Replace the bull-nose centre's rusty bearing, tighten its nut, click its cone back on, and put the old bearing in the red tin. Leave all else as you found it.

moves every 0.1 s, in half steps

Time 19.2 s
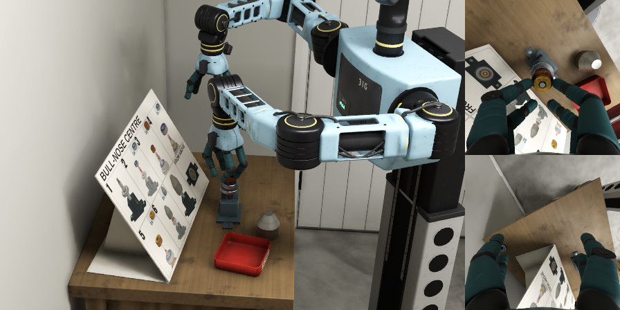C531 R491725702500600500586500449112t519434631i519566631m481566631r481434631e545678756 L501742635500600500567500426028t519522630i519478630m481484629r481516629e538681568

Lt500499500i500501500m500495501r500505501
Lt500500501i500500501m500495502r500505502
Lm500496502r500504502
Lr500503501
hold
Lt500494500i500506500m500505500r500496500
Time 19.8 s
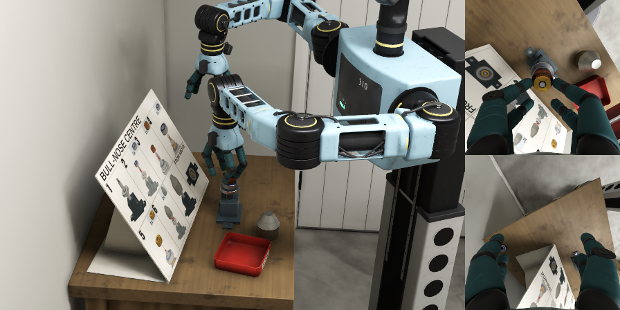C531 R491725702500600500586500449112t519434631i519566631m481566631r481434631e545678756 L501741635500600500567500426028t519522631i519478631m481478631r481522631e538681568

Li500507500r500493500
Lt500494500i500505500m500505500r500495500
Lt500500499i500500499m500505500r500495500
Lt500500499i500500499m500505500r500495500
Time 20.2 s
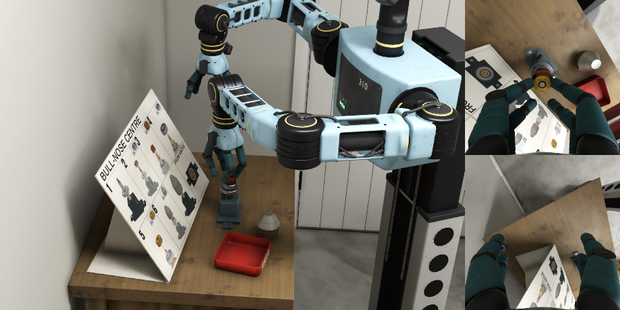C531 R491725702500600500586500449112t519434631i519566631m481566631r481434631e545678756 L501741635500600500567500426022t519519632i519480632m481484631r481516631e538680568

Lt500486495i500520492m500517493r500483493
Lt500474488i500537480m500531481r500469481
Lt500466481i500546467m500538469r500462469
L503498499500496500500t500468481i500545468m500531474r500469474
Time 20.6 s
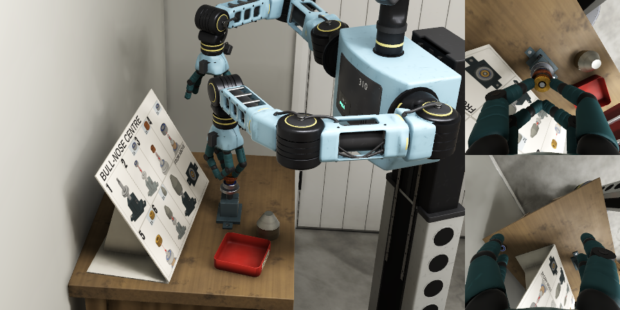C531 R491725702500600500586500449112t519434631i519566631m481566631r481434631e545678756 L501742635500600500567500426018t519517631i519482631m481495627r481505627e538681568

L504498495500476500500m500531475r500470476
L507498494500454500500t500469482
L509498493500436500500
L512498492500422500500
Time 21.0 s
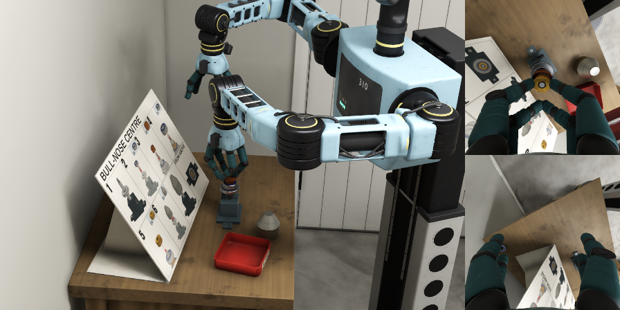C531 R491725702500600500586500449112t519434631i519566631m481566631r481434631e545678756 L501742634500600500579500439018t518516630i519482631m481495627r481505627e538681567

L516498492500396500500
L520498493500370500500
L525498497500352500500
L525498502500342500500
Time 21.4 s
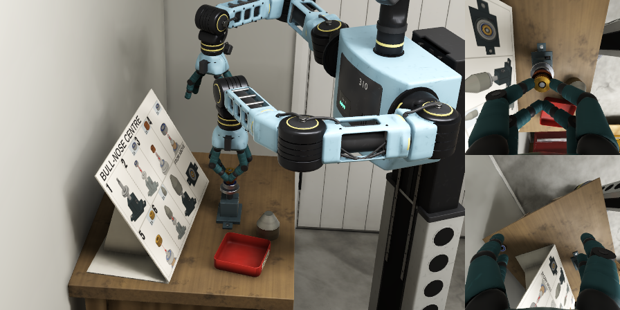C531 R491725702500600500586500449112t519434631i519566631m481566631r481434631e545678756 L504742634500600500600500497018t518516630i519482631m481495627r481505627e538680565

L526498506500338500500
L523498512500336500500
L520498515500336500500
L515498517500338500500
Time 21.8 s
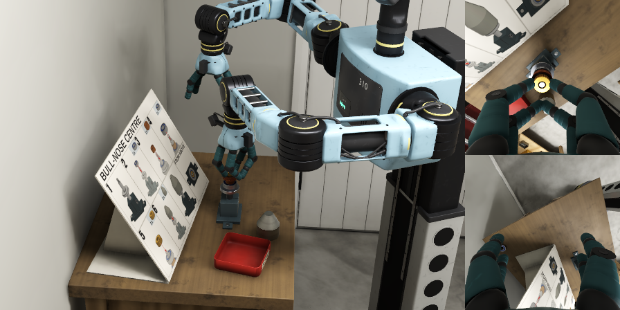C531 R491725702500600500586500449112t519434631i519566631m481566631r481434631e545678756 L507741635500600500565500576018t518516630i519482631m481495627r481505627e538680565

L511498520500338500500
L506498522500338500500
L500498522500336500500
L495498522499336502500
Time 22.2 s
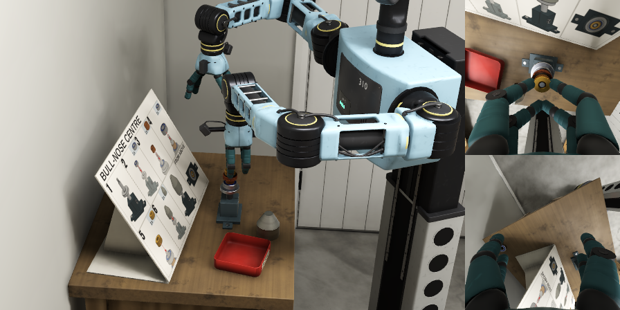C531 R491725702500600500586500449112t519434631i519566631m481566631r481434631e544678756 L508741639501600500483500598018t518516630i519482631m481495627r481505627e538680568

L491498518499336502500
L487498516499338502500
L483498510501338503500
L480498507501338503500
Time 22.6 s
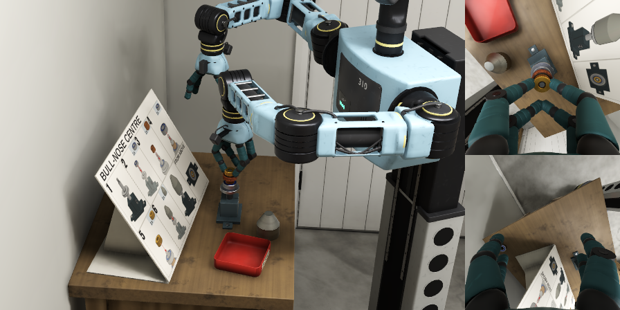C531 R491725702500600500586500449112t519434631i519566631m481566631r481434631e544678756 L506741642500600500413501549018t518516630i519482631m481495627r481505627e537680572

L480498501499336502500
L480498496500336500500
L480498490500338500500
L482498486499338502500
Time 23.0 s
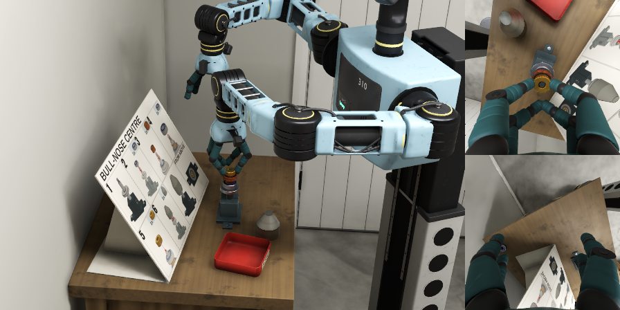C531 R491725702500600500586500449112t519434631i519566631m481566631r481434631e545678756 L502741642501600500407500463018t518516630i519482631m481495627r481505627e537680574

L486498481499338502500
L489498478499336502500
L495498476499336502500
L499498476500346500500i499545467
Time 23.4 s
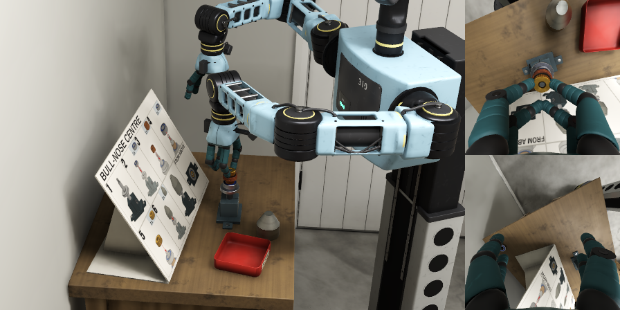C531 R491725702500600500586500449112t519434631i519566631m481566631r481434631e545678756 L499741639500600500471500404018t518516630i519482631m481495627r481505627e537679573

L501498481500388500500
L503498488500434500500
hold
hold
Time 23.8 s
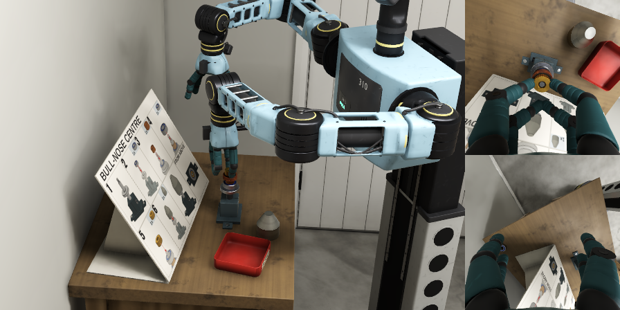C531 R491725702500600500586500449112t519434631i519566631m481566631r481434631e545678756 L499741637500600500519500402018t518516630i519482631m481495627r481505627e538679571

hold
hold
L502498501500504500500t500476488i499537478m500525483r500476483
L502498501500512500500t500491497i500514495m500509495r500491495
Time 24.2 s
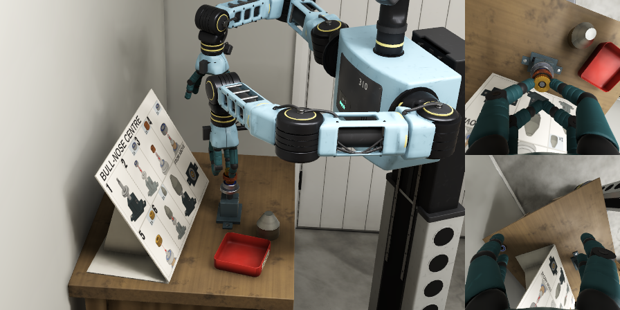C531 R491725702500600500586500449112t519434631i519566631m481566631r481434631e545678756 L499741637500600500519500402018t519517630i519482631m481495627r481505627e538679571

L500498504500528500500t500501500i500499500m500499500r500501500
L501498507500548500500t500503500i500497500m500497500r500503500
L504498512500582500500t500504500i500495500m500496500r500504500
L506500517500616500500
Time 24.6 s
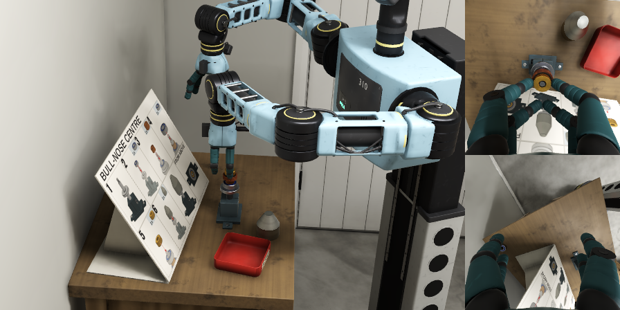C531 R491725702500600500586500449112t519434631i519566631m481566631r481434631e545678756 L499741638500600500490500401026t519521631i519478631m481491627r481508627e537679572

L510500519500640500500t500502500i500499500
L516500519500650500500m500491502r500509502
L519498516500654500500m500490503r500510503
L523498513502654501500m500490503r500510503
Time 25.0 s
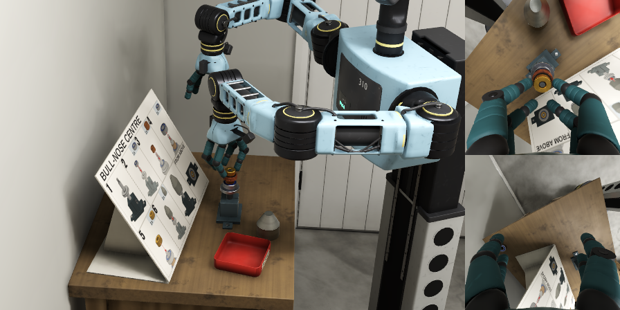C531 R491725702500600500586500449112t519434631i519566631m481566631r481434631e545678756 L501741642500600500421500439028t519522631i519478631m481483629r481516629e537679574

L524498510502656501500m500493502r500507502
L526500504500656500500
L527500498500656500500r500503501
L528500494500656500500
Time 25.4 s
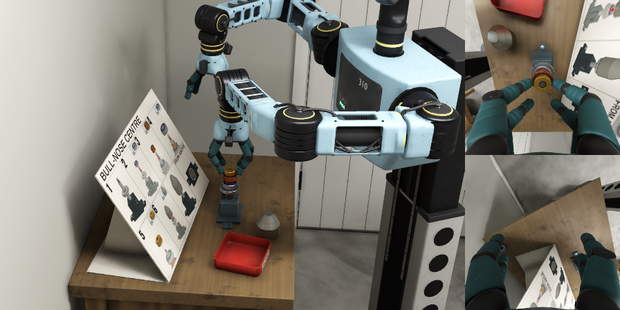C531 R491725702500600500586500449112t519434631i519566631m481566631r481434631e545678756 L504741643500600500400500509028t519522631i519478631m481479631r481521630e537679573

L526498489500656500500m500499500
L523498486500656500500t500501500
L519498480500654500500
L513500477500654500500
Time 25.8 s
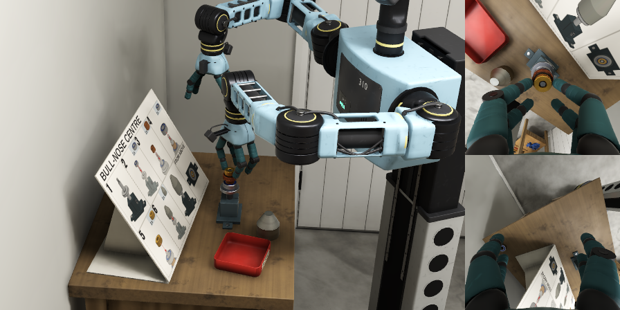C531 R491725702500600500586500449112t519434631i519566631m481566631r481434631e545678756 L508741640500600500450500586029t519523631i519478631m481478631r481522631e538679570

L510500476500656500500
L504500474500656500500
L500500474500656500500
L495498474500656500500
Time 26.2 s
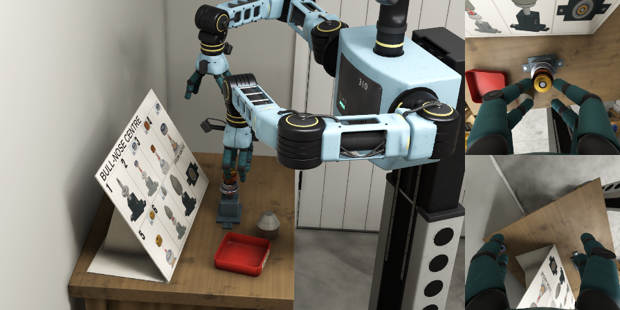C531 R491725702500600500586500449112t519434631i519566631m481566631r481434631e545678756 L508741636500600500532500595029t519523631i519478631m481478631r481522631e538680566

L490498477498656499500
L486498481498656499500
L482500486500656500500
L480500490500656500500
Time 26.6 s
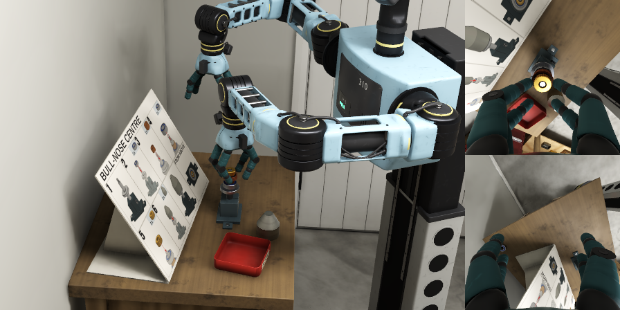C531 R491725702500600500586500449112t519434631i519566631m481566631r481434631e545678756 L506741634500600500592500538029t519523631i519478631m481478631r481522631e539680565

L479500494500656500500
L478500500500656500500
L479498504500656500500
L481498510500648500500
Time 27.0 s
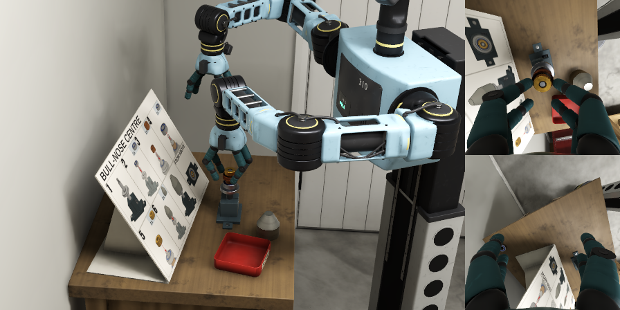C531 R491725702500600500586500449112t519434631i519566631m481566631r481434631e545678756 L502741634500600500590500456029t519523631i519478631m481478631r481522631e538680566

L488498508500608500500
L494500504500562500500
hold
hold
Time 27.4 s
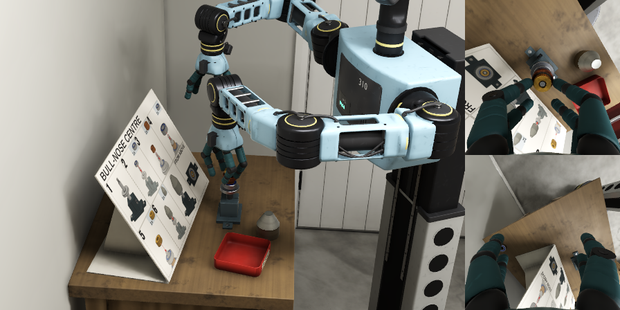C531 R491725702500600500586500449112t519434631i519566631m481566631r481434631e545678756 L500742635500600500567500426029t519523631i519478631m481478631r481522631e538680568

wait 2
Lt500496500i500505500m500504500r500495500
hold
Lt500496500i500505500m500504500
Lt500496500i500500499m500504500r500496500
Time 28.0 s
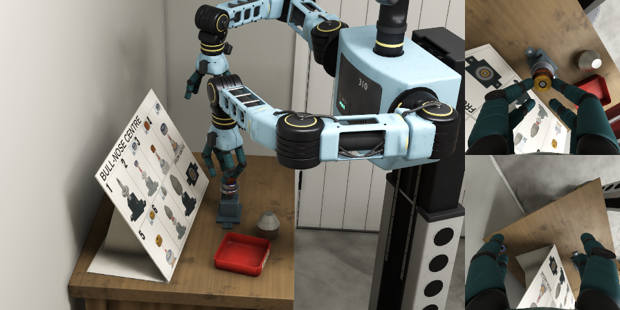C531 R491725702500600500586500449112t519434631i519566631m481566631r481434631e545678756 L500742635500600500567500426023t519520631i519481631m481481631r481518631e538680568

Lt500498499i500505498m500504499r500496499
Lt500492497i500515494m500513495r500487495
Lt500486494i500525490m500520491r500479490
Lt500485494i500527488m500520490r500479490
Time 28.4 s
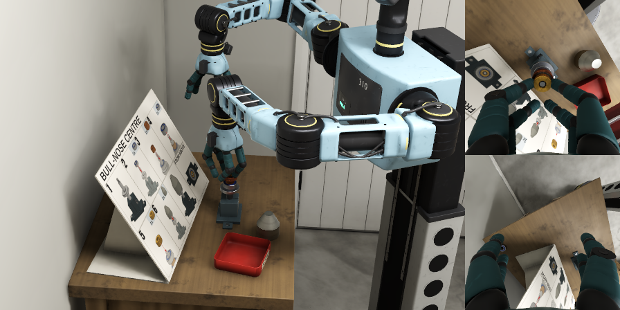C531 R491725702500600500586500449112t519434631i519566631m481566631r481434631e545678756 L500742635500600500567500426019t519518630i519482630m481492627r481507627e538680568

L505498498500492500500t500484494m500514493
L511498494500452500500
L517498490500404500500
L522496489500366500500
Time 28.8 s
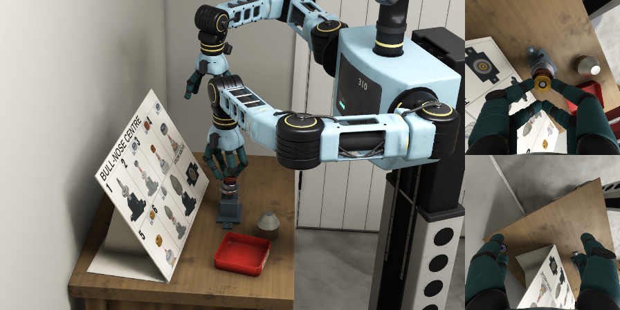C531 R491725702500600500586500449112t519434631i519566631m481566631r481434631e545678756 L501742634500600500581500441019t519518630i519483630m481494627r481505626e538680567

L527496492500348500500
L529496497500340500500
L529498503499338502500
L527498509500338500500
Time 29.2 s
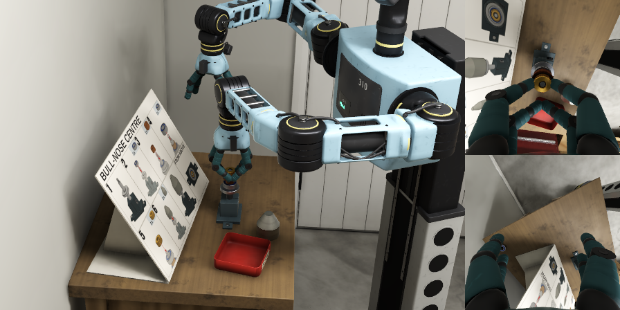C531 R491725702500600500586500449112t519434631i519566631m481566631r481434631e545678756 L505742633500600500598500521019t519517630i519482631m481494627r481505626e539680565

L523498512500338500500
L519498516502338501500
L516498519500338500500
L510498523499338502500
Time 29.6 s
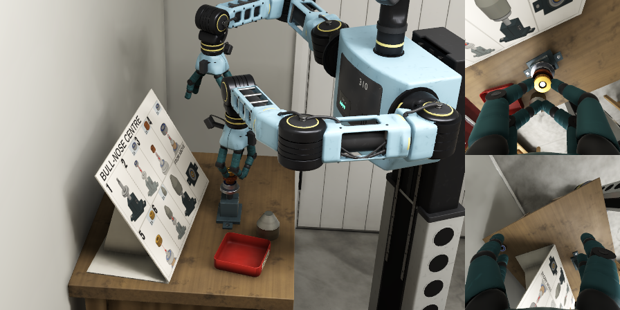C531 R491725702500600500586500449112t519434631i519566631m481566631r481434631e545678756 L508742636500600500546500589019t518518630i519483631m481494627r481505626e538680566

L505498524500338500500
L499498523499338502500
L494498521501338503500
L488498519499338502500
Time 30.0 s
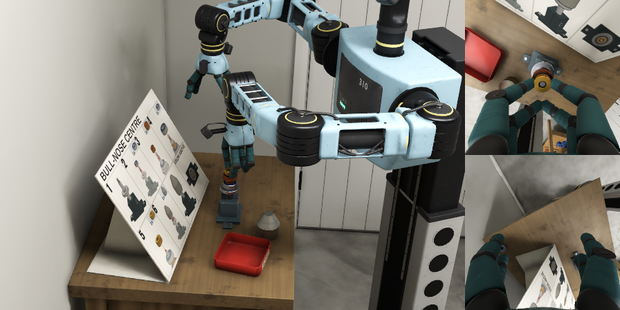C531 R491725702500600500586500449112t519434631i519566631m481566631r481434631e545678756 L508741640500600500460500592019t518517630i519483631m481494627r481505626e538679570

L484498517502338501500
L480496511500338500500
L478496506500338500500
L478498502499338502500
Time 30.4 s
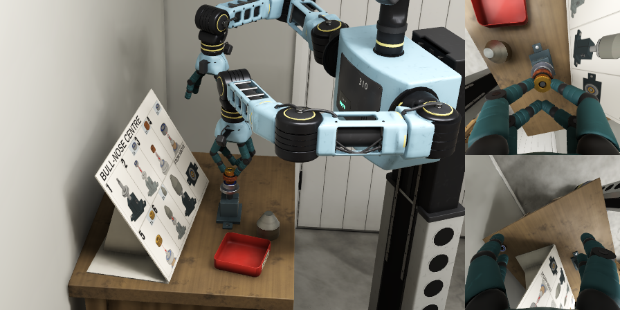C531 R491725702500600500586500449112t519434631i519566631m481566631r481434631e544678756 L505741643501600500404501527019t518517630i519482631m481494627r481505626e537680573

L478498495499338502500
L479498489499338502500
L481496484499338502500
L484496481500338500500
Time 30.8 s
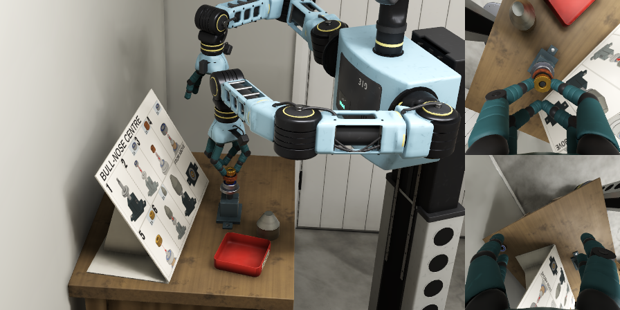C531 R491725702500600500586500449112t519434631i519566631m481566631r481434631e545678756 L501741642500600500418500443019t518517630i519482631m481494627r481505626e537679574

L488498476500338500500
L493498474500338500500
L500498474499346502500
L502498479499388502500
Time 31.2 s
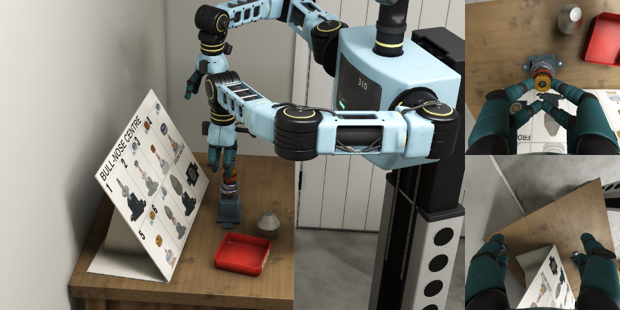C531 R491725702500600500586500449112t519434631i519566631m481566631r481434631e545678756 L499741638500600500492500400019t518517630i519482631m481494627r481505626e537678572

L503498488500436500500
hold
L503498497
hold
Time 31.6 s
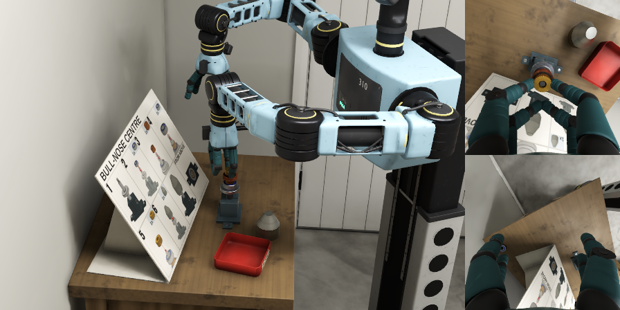C531 R491725702500600500586500449112t519434631i519566631m481566631r481434631e545678756 L499741637500600500520500402019t519517630i519482631m481494627r481505626e538678571

hold
L503498499500504500500t500488496i500520492m500509496r500491496
L504498500500510500500t500496499i500507498m500503499r500497499
L503498503500526500500t500501500i500499500m500499500r500501500
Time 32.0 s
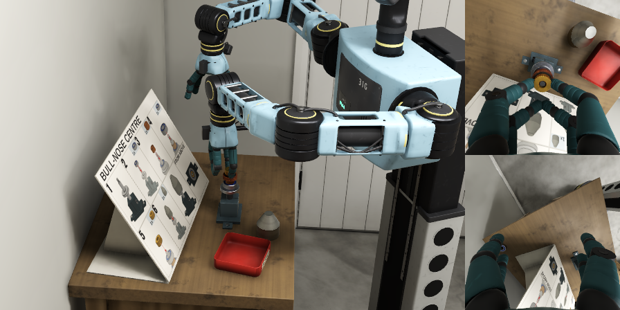C531 R491725702500600500586500449112t519434631i519566631m481566631r481434631e545678756 L499741637500600500517500401020t519518630i519481631m481493627r481506627e538678571

L504498506500548500500t500503500i500497500m500497500r500503500
L504498512500584500500t500504500i500497500m500497500r500503500
L506498517500616500500
L511498522500638500500t500499500r500502500
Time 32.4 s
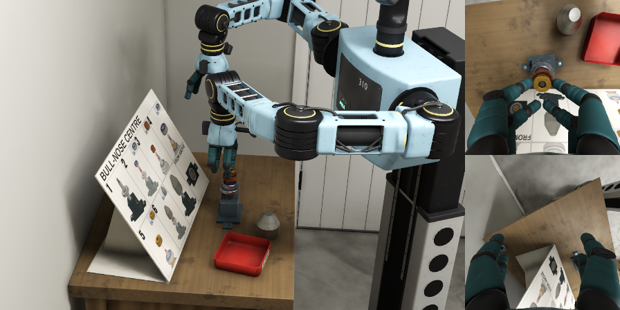C531 R491725702500600500586500449112t519434631i519566631m481566631r481434631e545678756 L499741639500600500472500404027t519522630i519478631m481490627r481508627e537678573

L515498521500650500500t500499500m500497500r500503500
L519500516500654500500m500492502r500509502
L523500513500656500500t500501501m500492503r500509503
L525500508500656500500t500501500m500494502
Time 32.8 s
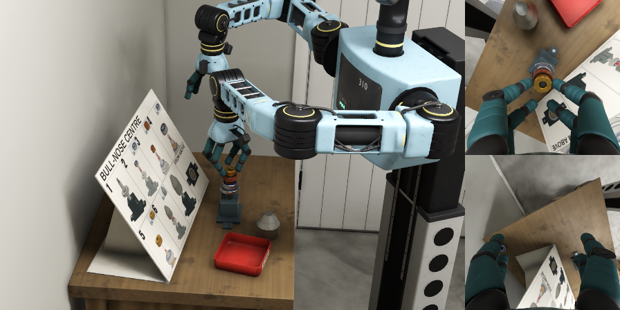C531 R491725702500600500586500449112t519434631i519566631m481566631r481434631e545678756 L502741642500600500410500457027t519521631i519478631m481484629r481516629e537679574

L526498504500656500500t500501500m500496501r500504501
L527498498500656500500m500496501r500504501
L526498493500656500500r500504501
L526498489500656500500m500497501
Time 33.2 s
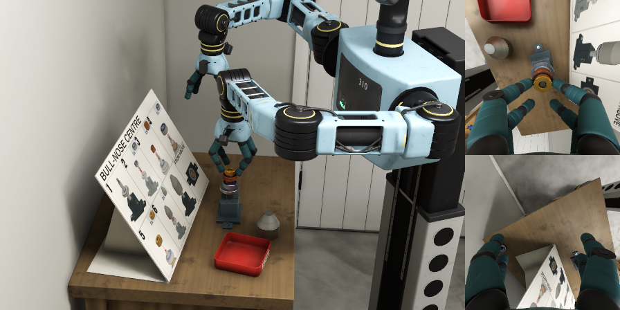C531 R491725702500600500586500449112t519434631i519566631m481566631r481434631e545678756 L506741642500600499408500540027t519522631i519478631m481480630r481520630e537679573

L524498484500654500500t500501500
L519500480501654498500i500499500m500498501r500502501
L513500477501654498500
L510500476501656498500r500501500
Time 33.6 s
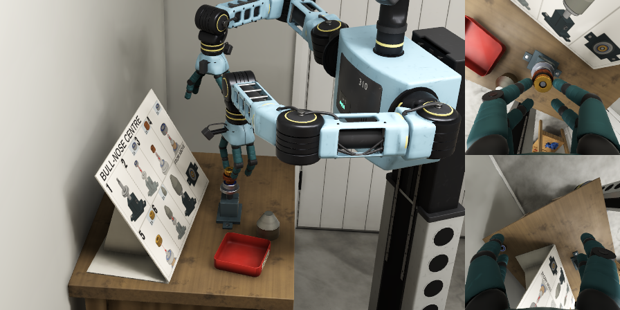C531 R491725702500600500586500449112t519434631i519566631m481566631r481434631e545678756 L508741639500600500469500595029t519523631i519477631m481478631r481522631e538679569

L504498474500656500500
L500498474500656500500
L495498474500656500500
L489498478500656500500
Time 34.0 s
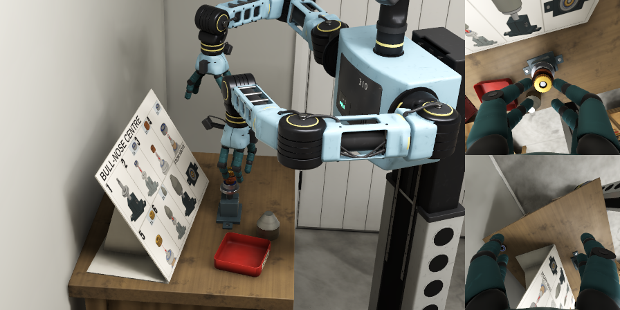C531 R491725702500600500586500449112t519434631i519566631m481566631r481434631e545678756 L508741636500600500551500586029t519523631i519477631m481477631r481522631e538679566

L486500481500656500500
L482500486500656500500
L480500490500656500500
L479498494500656500500
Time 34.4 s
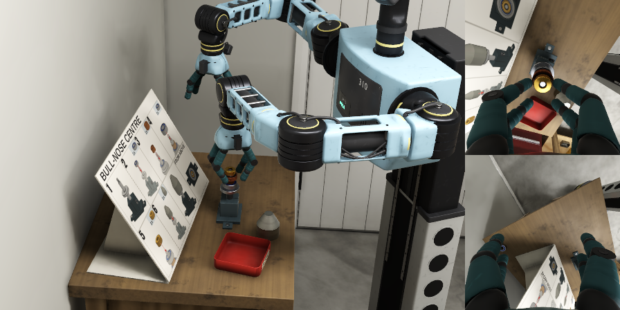C531 R491725702500600500586500449112t519434631i519566631m481566631r481434631e545678756 L505741634500600500598500518029t519523631i519477631m481477631r481522631e539680565

L478498500500656500500
L479498504500656500500
L482498508500648500500
L488498508500608500500
